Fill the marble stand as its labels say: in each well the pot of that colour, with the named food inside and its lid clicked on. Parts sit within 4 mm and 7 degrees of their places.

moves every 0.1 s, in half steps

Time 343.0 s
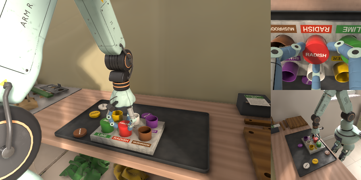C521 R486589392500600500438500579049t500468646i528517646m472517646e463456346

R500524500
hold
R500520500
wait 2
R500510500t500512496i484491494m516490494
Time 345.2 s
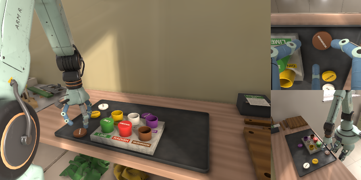C521 R439590402501600499439501579069t500458647i537522647m463522647e445457351

R482536503
R494520500
R500506500
R500500500502500501500
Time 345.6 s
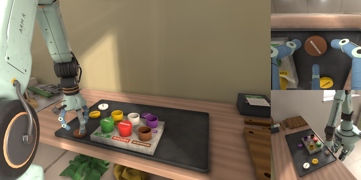C521 R437595402501600500439501579069t500458647i537522647m463522647e443459355

hold
R501502498
R501514498
R500526500
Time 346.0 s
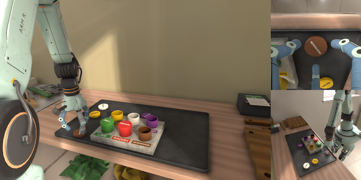C521 R437596402500600500439500579069t500458647i537522647m463522647e443460356

R502528501
R502522501
R500516500
R500510500
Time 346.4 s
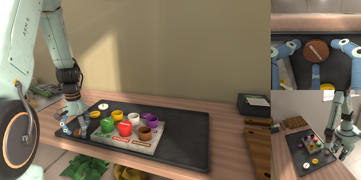C521 R437601402500600500439500579069t500458647i537522647m463522647e443463360

R500506500
hold
hold
hold
Rt500505500i496497500m505497500
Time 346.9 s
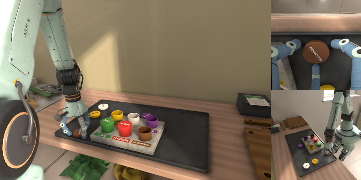C521 R437602402500600500439500579069t500458647i537522647m463521647e443463360

hold
Rt500505500i496497500m505497500
Rt500505500i495497500m505497500
Rt500505500i495497500m505497500
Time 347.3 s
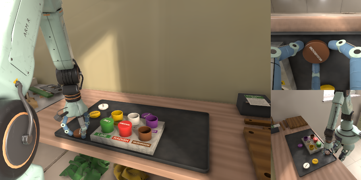C521 R437602402500600500439500579055t500465647i531518647m469518647e443463360

Rt500505500i495497500m505497500
Rt500501500i499500500m501499500
Rt500509497i487493495m513493495
Rt500519493i476486489m524486489
Rt500526489i468482483m532482482
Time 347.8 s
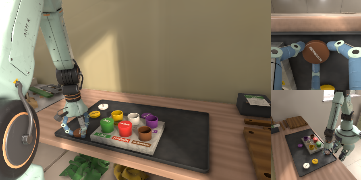C521 R437602402500600500439500579049t500467646i529517646m472516646e443463360

R500492500i470482484m531482483
R500480500m530482484
R504460498t500524490
R512434495
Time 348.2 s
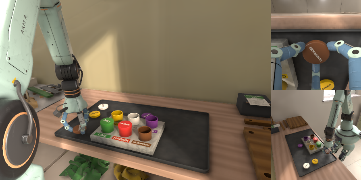C521 R437596402500600500439500579049t500468646i529517646m472516646e444460357

R530420489
R553424485
R574440482
R591464478
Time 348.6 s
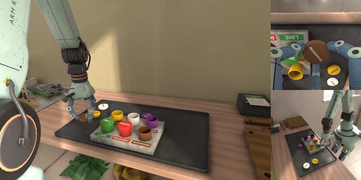C521 R450581399500600501439499579049t500468646i529517646m472516646e448452343

R600484476
R602498474
R602506474
R602510474
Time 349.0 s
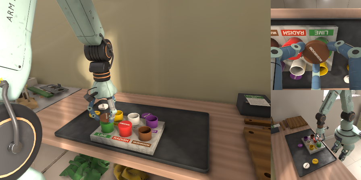C521 R472581393499600501439499579049t500468646i529517646m472516646e455451339

R602510474
R602510474
R600510476
R599508474
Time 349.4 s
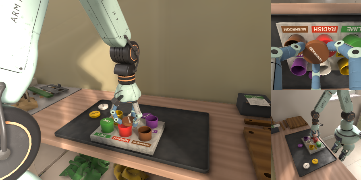C521 R494583387499600501439499579049t500468646i529517646m472516646e463453340

R583508477
R557506486
R532504493
R513500498
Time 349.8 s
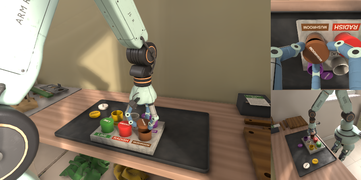C521 R505584384499600500439499579049t500468646i529517646m472516646e468455340

R503500500
R500500500
hold
R500506500
R502518501
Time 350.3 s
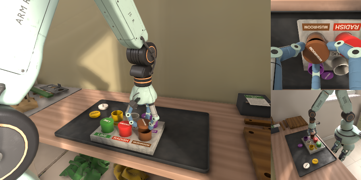C521 R505584384500600500439500579049t500468646i529517646m472516646e469455340

R500524503
R500522503
R500518500500498500500
R498520499
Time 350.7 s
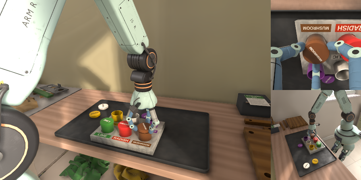C521 R505589385500600500438500579049t500468646i529517646m472516646e471457343

R500520500
R500520500
R500522500
hold
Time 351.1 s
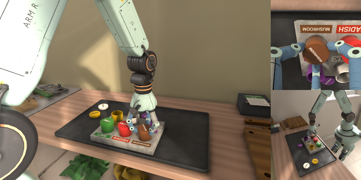C521 R505590385500600501438500579048t500468645i528517645m473516645e471458344

hold
R500510500t500518494i477486491m523486490
R500502500t500506498i492495498m508495498
R500500500t500499500i501500500m499500500
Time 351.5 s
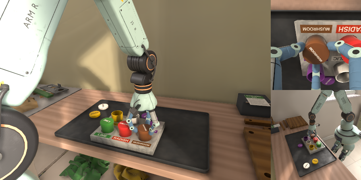C521 R505590385500600500438500579050t500467645i529517646m472517646e471457344

R500498500t500497500i502501500m498501500
R499480502t500496500i503502500m496502500
R492460506t500491500i507504500m492504500
R468452528t500493501
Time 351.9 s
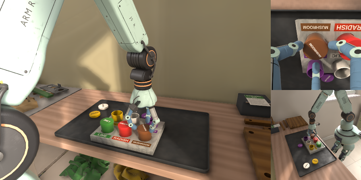C521 R504585385500600500438500579060t500462646i533519646m467519646e469456342

R441458552
R427478569i502501501
R420494577
R419508575
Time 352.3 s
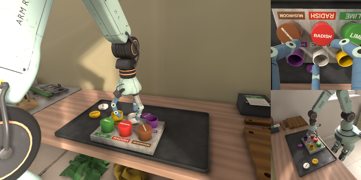C521 R490580399500600500438500579070t500457647i537522647m463521646e462455344

R418512577m500500501
R419514575
R417514574
R416514576
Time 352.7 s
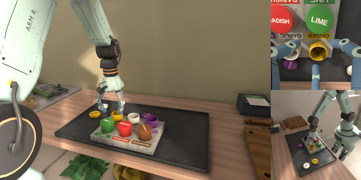C521 R472583415500600499438501579070t500457647i537522647m463522647e457460354

R419514575
R420518577
R419520575
R422528572
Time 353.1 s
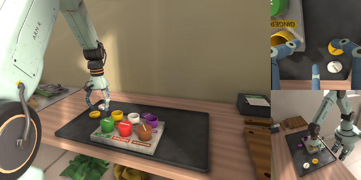C521 R454586432500600499438501579070t500457647i537522647m463521647e450468365

R431536565
R452540546
R476536524
R492522506
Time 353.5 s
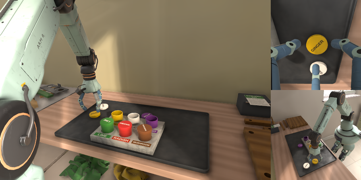C521 R444594442500600499438501579070t500457647i537522647m463521647e446477374

hold
R500500500
hold
R500502500
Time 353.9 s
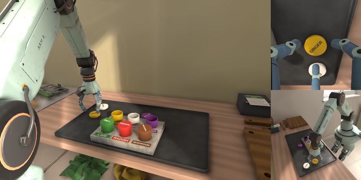C521 R443595442500600500438500579070t500457647i537522647m463521647e445477375

R501514498
R501526498
R502528501
R502524501
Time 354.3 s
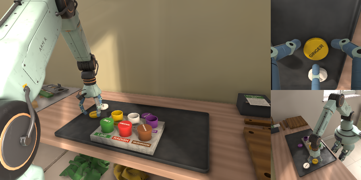C521 R443600442500600500438500579070t500457647i537522647m463521647e446480376

R500518500
R500512500
R500504500
hold
hold
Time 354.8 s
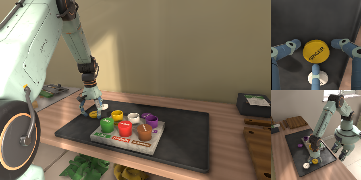C521 R444602442500600500438500579070t500457647i537522647m463521647e446481377

Rt500505500i495497500m505497500
hold
Rt500505500i495497500m505497500
Rt500505500i495497500m505497500
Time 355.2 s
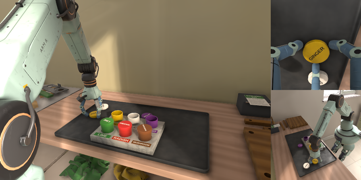C521 R444602442500600500438500579059t500462647i533519647m468519647e446481377

Rt500505500i495497500m505497500
Rt500505500i495497500m505497500
Rt500501500i499499500m501499500
Rt500509497i487493495m513493495
Rt500519493i476486489m524486489
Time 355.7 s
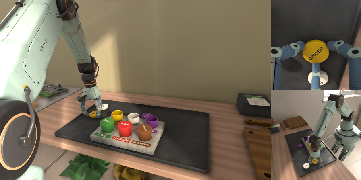C521 R444602442500600500438500579051t500466646i529517646m471516647e446481377

Rt500526490i468482483m532482483
R500494500500502500500t500525490
R500482500i470483484
R508466494m530482484
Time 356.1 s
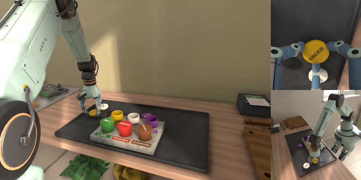C521 R444599442500600500439500579049t500467646i528517646m472516646e446480377

R523448483i470482484
R542440470
R561446457
R573460449
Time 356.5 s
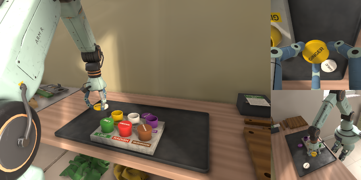C521 R454588435500600501439499579049t500467646i528516646m472516646e450471368

R578470446
R578478446
R578482446
R566490454
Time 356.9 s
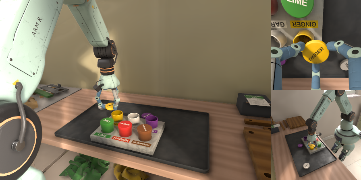C521 R471583423500600501439499579049t500467646i528516646m472516646e456463359

R546500468
R524504484
hold
hold
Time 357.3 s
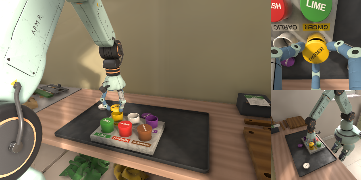C521 R475583420500600500439500579049t500467646i528516646m472516646e459462357

hold
R499512502
R497522503
R499524502
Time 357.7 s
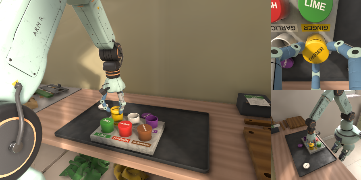C521 R475587420500600500439500579049t500467646i528516646m472516646e459463358

R500520500
R500518500
R500518500
R500520500
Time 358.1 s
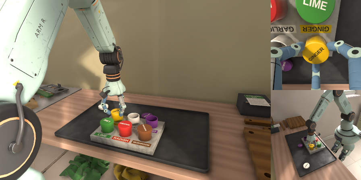C521 R475589420500600500439500579049t500468646i528516646m472516646e460465360

R500524500
R500522500
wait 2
R500510500t500512496i484491494m516490494
R500502500t500500501i499500500m501500500
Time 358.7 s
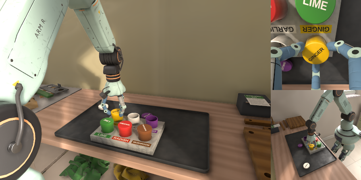C521 R475590420500600500439500579049t500467646i528517646m472516646e460465360

R500502500t500498500i501501500m499501500
R500498500t500496500i503502500m497502500
R497480503t500492500i507504500m492504500
R494460510t500492500i508504500m491505500
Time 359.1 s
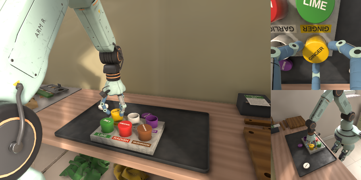C521 R475588421500600500439500579059t500462646i532519646m468519646e459464359

R479460537t500495500i505503500m494503500
R461474567m498501500
R448498587
R444518595i500500501
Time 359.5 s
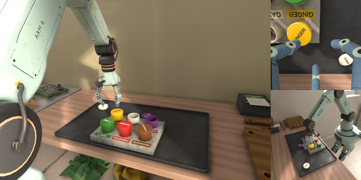C521 R468582433500600500439500579070t500457646i537522646m463522646e456468364

R446532596
R447536595
R447538592
R449540586
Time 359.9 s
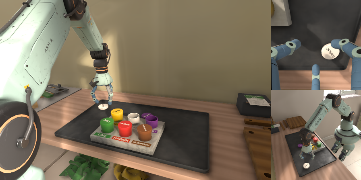C521 R456590454500600499439501579070t500457646i537522647m463522646e451483379

R464536566
R477528541
R490516518
hold
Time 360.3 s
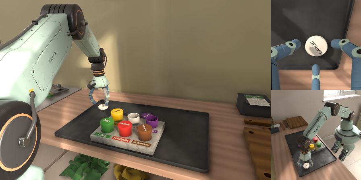C521 R451596464500600499439501579070t500457646i537522647m463522646e448495385

R500500500
hold
R502502501
R502512501
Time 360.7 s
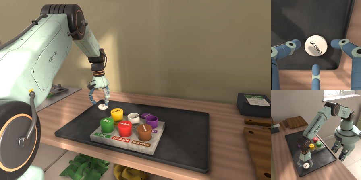C521 R451596464500600500439500579070t500457646i537522647m463522646e448495385

R500524500
R500528500
R500526500
R500518500
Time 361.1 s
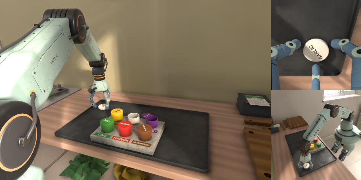C521 R451602464500600500439500579070t500457646i537522647m463522646e448497387

R500510500
R500506500
R500502500
hold
hold
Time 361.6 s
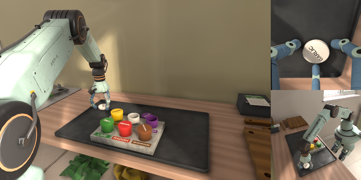C521 R451602464500600500439500579070t500457646i537522647m463522646e448498387

Rt500504501i496497500m504498501
hold
Rt500505500i495497499m504497500
Rt500506500i495497500m505497500
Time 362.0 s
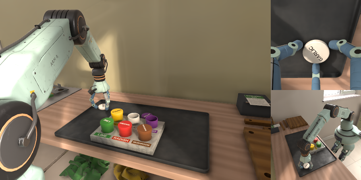C521 R451602464500600500439500579060t500462647i533519647m467519647e448498387

Rt500506500i495497500m505497500
Rt500505500i496498500m505497500
Ri499499500m505497500
Rt500506498i493496498m507496498
Rt500516494i481489492m519489492
Rt500524490i470483485m529483485
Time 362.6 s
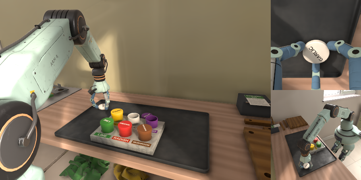C521 R451602464500600500439500579050t500468646i529517646m471517646e448498387

R501498498t500525489i468482483m530482483
R503486497t500524490
R508472491m530483484
R525460471
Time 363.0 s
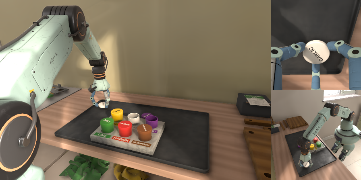C521 R452598462500600500439500579049t500468646i529517646m472516646e449496386

R545454449
R559454432
R564456423
R565462422
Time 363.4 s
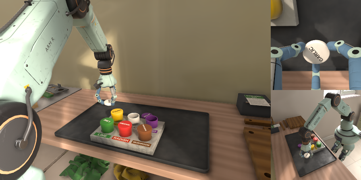C521 R465589447500600501439499579049t500468646i529517646m472517646e454480376

R568464421
R568466421
R569464420
R568468421
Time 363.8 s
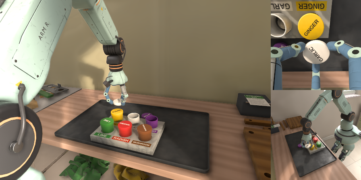C521 R479581430500600501439499579049t500468646i529517646m472517646e460468363

R568474421
R568490421
R563506427
R541522453
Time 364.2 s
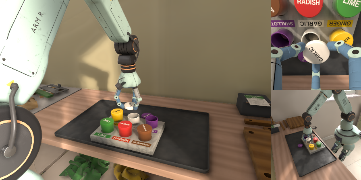C521 R493580414499600501439499579049t500468646i529517646m472517646e465461353

R518530479
R505522494
R503508500
R500502500498500499500
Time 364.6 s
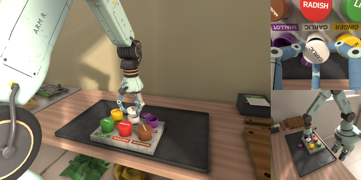C521 R494584412500600500439500579049t500468646i529517646m472517646e466462354

hold
R500500500
R500502500
R500510500
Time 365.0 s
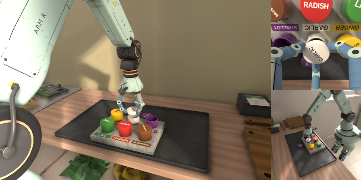C521 R494584412500600500439500579049t500468646i529517646m472517646e466462354

R500520500
R500522500
R502520501
R500520500
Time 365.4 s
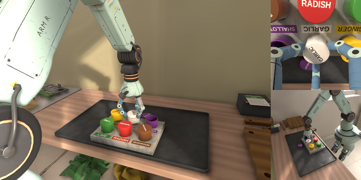C521 R494589412500600500439500579049t500468646i529517646m472517646e467464356

R500520500
R500518500
R500524500i470481485m530484485
Ri470482485m529483485
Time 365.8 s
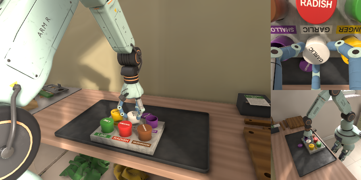C521 R494590412500600500439500579049t500468645i529516646m472516645e468465357

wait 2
R500510500t500513496i483491494m516491494
R500502500t500501500i499500500m501500500
R500500500t500498500i502501500m499501500
R500498500t500496500i503501500m497502500
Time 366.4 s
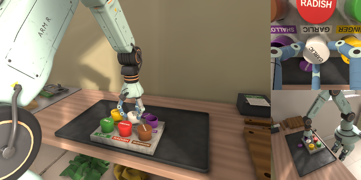C521 R494590412500600500439500579052t500467646i530518646m471518646e468465357

R500486500t500492500i507503500m493504500
R503470505t500491500i507504500m492504500
R519462521t500494501i505503501m495503501
R536468541
